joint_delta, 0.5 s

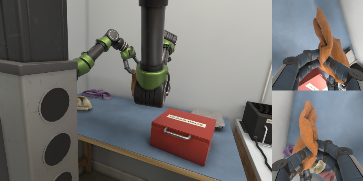R joints -6 11 118 28 -77 166, 576 -80 253, 17 29 -94, -83 -47 -30, 1, tips 0 -17 145, 12 2 146, -12 -1 146. L joints -11 14 113 32 -75 161, 579 22 253, 14 -34 -93, 73 -60 33, 2, tips 0 18 144, 12 -1 145, -12 0 145. Torso joints 678. Base. Camera -326 -361 397, 90 36 -25, 39 -92 7

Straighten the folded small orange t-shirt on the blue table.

R526492552516464495499t500525488i500483490m500482490 L471488552475502532498t500476489i500517491m500517491
